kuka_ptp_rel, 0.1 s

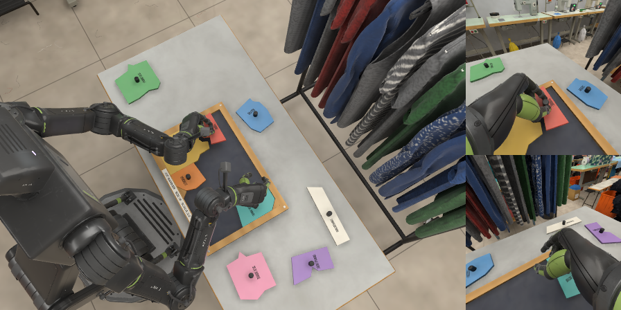R joints 6 28 -7 128 2 -83 90, 491 -278 111, 55 35 -76, 54 -84 0, 17, tips 15 24 125, 15 69 126, 7 43 74, -10 40 66, -22 39 60. L joints 41 -3 -65 92 -15 -111 132, 504 -40 75, 53 -25 -81, -42 -91 0, 4, tips 15 -33 125, 16 -59 126, 7 -44 66, -10 -42 58, -22 -41 53. Torso joints 416. Base. Camera 212 -477 1336, 21 24 -95, 74 -67 0

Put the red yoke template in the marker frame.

R: PTP_REL {A1 0.45, A2 -0.55, A3 -0.37, A4 -0.29, A5 -1.23, A6 -0.75, A7 0.65}
R: GRIP(17.2)
L: PTP_REL {A1 0.21, A2 0.23, A3 -1.07, A4 -0.83, A5 0.74, A6 0.69, A7 1.34}
L: GRIP(0.0)
